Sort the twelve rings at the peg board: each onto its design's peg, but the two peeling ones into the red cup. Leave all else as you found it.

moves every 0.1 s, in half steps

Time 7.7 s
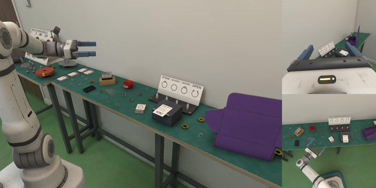C530 R444564477598507518517509402110e399528381

R500500500500500500460
R501510504500500503460
R502528511498502507460
R505548520495504510460
R506564527494506514460
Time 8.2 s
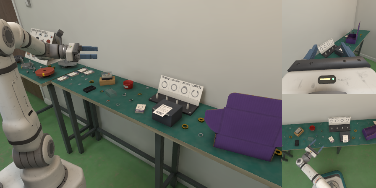C530 R445570479598511516515508402081e398528385

R507580532495506518460
R507594537495508521467
R508602541493508522500
R508606544493508525500
R508606541493508525500
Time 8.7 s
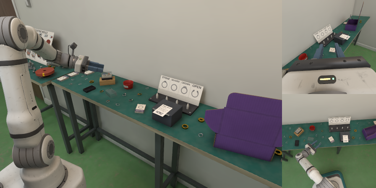C530 R447597490594532507506505400039e397530404

R506604540495508524500
R505604541495508524500
R508604541496508525500
R508604541497508524500
R509604537496510522500
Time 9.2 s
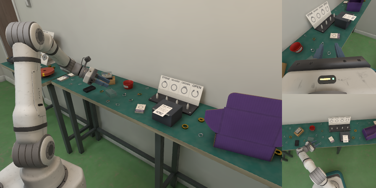C530 R450625501585552499497502400039e398538426

R510598532496508520500
R511586525499506517500
R513570515499502511500
R514554506500500506500
R513536502500500503500
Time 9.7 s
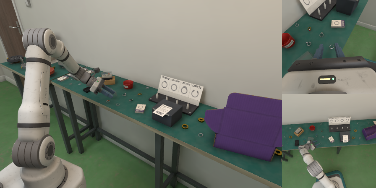C530 R453644506579561495493500400039e402546440

R507520499
R504510499
hold
hold
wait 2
R507506496500500500494
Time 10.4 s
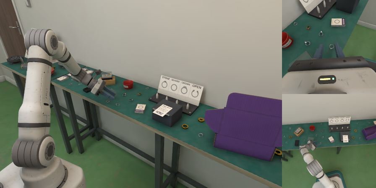C530 R454646506579561495493500400039e402547442

R516512494
R522518491
R523522490
R520528490
R517532492
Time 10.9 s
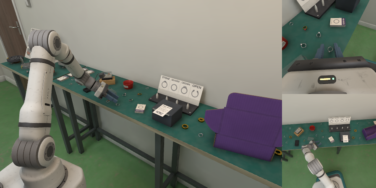C530 R459650504579561495493500400033e405548443

R510530496
R504526499
R501520499
R499514499
hold
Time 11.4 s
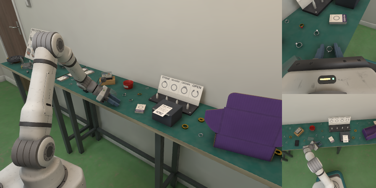C530 R460656503580560495493500400033e406551446

hold
R500508500500500503497
R500506500
hold
R500504500500500503497
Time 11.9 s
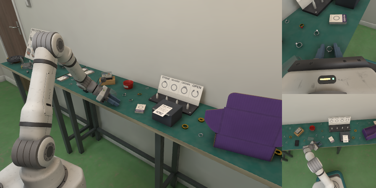C530 R460656503580560495493500400030e406551446

hold
R501504499499500501497
hold
R500504497500500500497
hold
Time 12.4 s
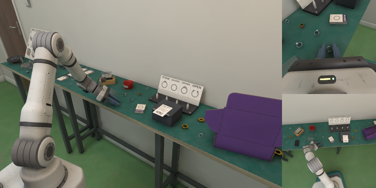C530 R460656503579561495494500400022e406551446

R500504497499502501497
hold
R500504500500500503497
hold
hold
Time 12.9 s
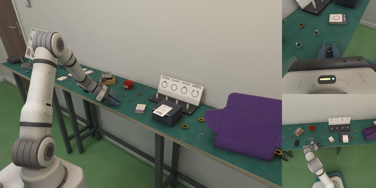C530 R460656503579561495493500400020e406551446

R500496500
R501486499500500500500
R504468499
R510456502500498500500
R534452507500494500500
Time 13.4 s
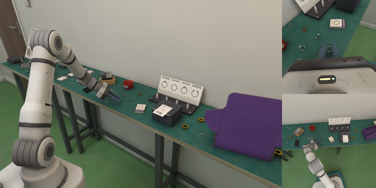C530 R462650503579561496494500400020e406548443

R559454512499488499500
R584464516499482499500
R597472518501480499500
R604474520501478499500
R604470520500478497500
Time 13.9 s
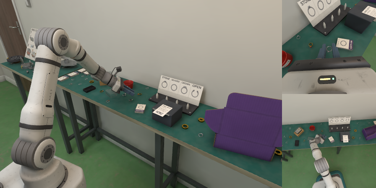C530 R483642506579560507509500400020e415545436

R601468519500478497500
R595470519502480496500
R584482516502484496500
R572496514502488496500
R555508513
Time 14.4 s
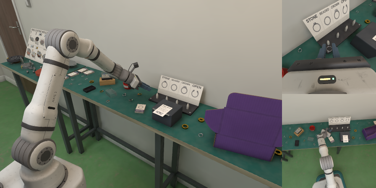C530 R508636510579558520525500403020e425546434

R536512510501496499500
R518512505
R508504500
hold
R499500501
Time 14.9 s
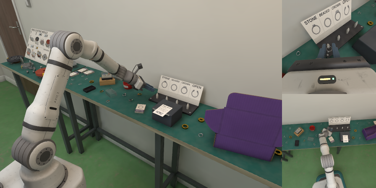C530 R512638511579557522526500404020e429548435

hold
hold
R510502505
R519504509
R525508513
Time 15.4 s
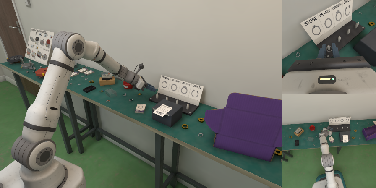C530 R515639513579557522526500404020e430549436

R525508513
R523510511
R522514510
R514520506
R507528505
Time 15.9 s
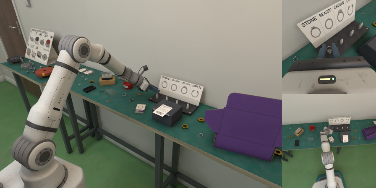C530 R520643515579557521526500403020e434554440

R501528501
R500530500
R499530499
R500530500
R500524500
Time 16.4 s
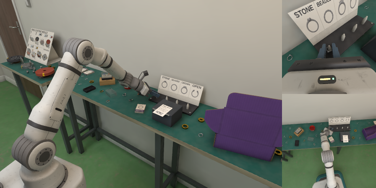C530 R520651515579557522526500404020e436557443

R500518500
R499508499
hold
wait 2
R500500500500500500518
hold
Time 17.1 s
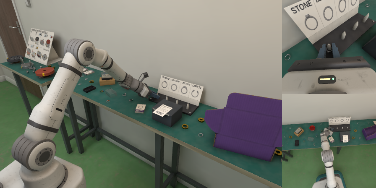C530 R520653515579557522526500404020e436558444

hold
hold
hold
hold
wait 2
R494486500
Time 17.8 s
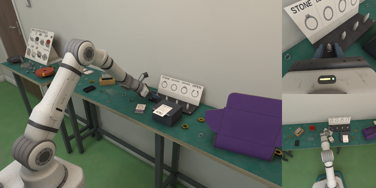C530 R520653515579557522526500404038e436558444

R489472497
R482454498500496500500
R479446500500492500500
R478450512501482499500
R482462525501472499500
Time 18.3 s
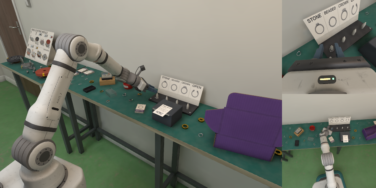C530 R515641517577557529535500406038e432552438

R486474532500466500500
R487480536499462501500
R487486536497462503500
R488488535497462506500
R490492533497462506500
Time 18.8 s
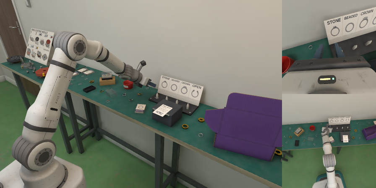C530 R512637526562559552564500423038e432549434

R491494532497462506500
R490496531496462504500
R490496531496464504500
R489496529497462503500
R489498529500462503500
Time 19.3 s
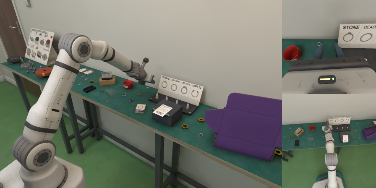C530 R509636534539563567586500450038e437550433

R487498530503462500500
R484502528504462499500
R484506530509464498500
R483508532511468498500
R478520536504482502500
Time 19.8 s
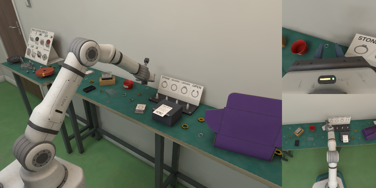C530 R505638542517559579598500478038e443555435

R473534535493498507500
R478538533486512505500
R492528526487518501500
R500526521492518500500
R505526520496512498500
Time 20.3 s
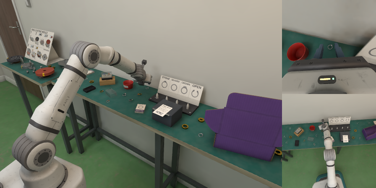C530 R502646550523566571595501468038e442560443

R505522514499506499500
R502512509
R500502503500502500500
R500500500
hold
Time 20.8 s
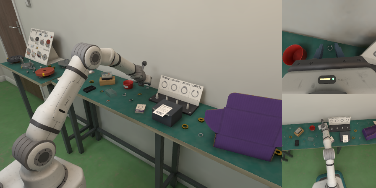C530 R503649552525566570594500466038e442563445

hold
R503506503500500500497
R502514509
R505524512
R505526512
R504526507
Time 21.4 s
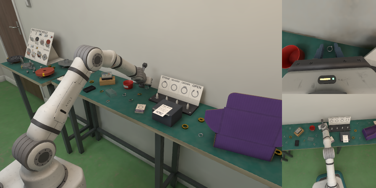C530 R504653554525566570594500466035e443566448

R500524503
R500516500
R500510500
R500508500
hold
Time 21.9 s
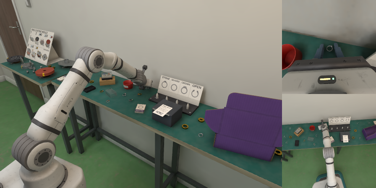C530 R504656554526566571594500466035e444568449

hold
R500508500499500501497
hold
hold
R497508500499498501497
